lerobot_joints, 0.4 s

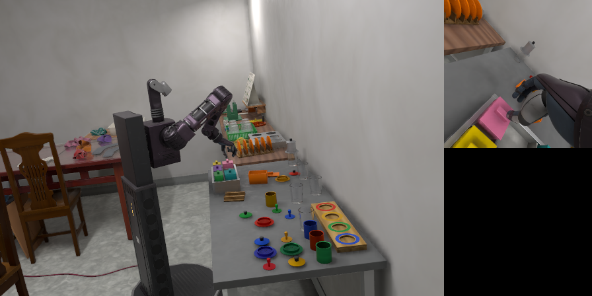R joints 126 8 -133 129 66 -69 142, 426 -27 135, 4 -2 -100, 95 -32 4, 25, tips 13 20 105, 20 58 105, 5 58 105, -9 34 50, -19 34 46. Torso joints 624. Base. Camera -601 -1919 752, 45 86 -25, 87 -48 -11
{"j1.pos": 125.7, "j2.pos": 8.3, "j3.pos": -132.7, "j4.pos": 129.2, "j5.pos": 66.2, "j6.pos": -69.0, "j7.pos": 141.8, "grip.pos": 31, "thumb_x.pos": 12.7, "thumb_y.pos": 20.2, "thumb_z.pos": 104.5, "index_x.pos": 20.1, "index_y.pos": 58.0, "index_z.pos": 105.4, "middle_x.pos": 5.3, "middle_y.pos": 58.1, "middle_z.pos": 105.3, "ring_x.pos": -8.6, "ring_y.pos": 33.8, "ring_z.pos": 50.5, "little_x.pos": -18.6, "little_y.pos": 33.8, "little_z.pos": 45.8, "t1.pos": 624.0, "forward.pos": 0.0, "left.pos": 0.0, "turn_left.pos": 0.0}

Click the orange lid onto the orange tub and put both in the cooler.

{"j1.pos": 120.9, "j2.pos": 25.6, "j3.pos": -133.5, "j4.pos": 126.8, "j5.pos": 51.7, "j6.pos": -60.3, "j7.pos": 115.4, "grip.pos": 31, "thumb_x.pos": 12.8, "thumb_y.pos": 20.6, "thumb_z.pos": 104.5, "index_x.pos": 20.1, "index_y.pos": 58.4, "index_z.pos": 105.4, "middle_x.pos": 5.3, "middle_y.pos": 58.0, "middle_z.pos": 104.9, "ring_x.pos": -8.7, "ring_y.pos": 34.9, "ring_z.pos": 53.9, "little_x.pos": -17.6, "little_y.pos": 33.5, "little_z.pos": 48.8, "t1.pos": 625.0, "forward.pos": 0.0, "left.pos": 0.0, "turn_left.pos": 0.0}
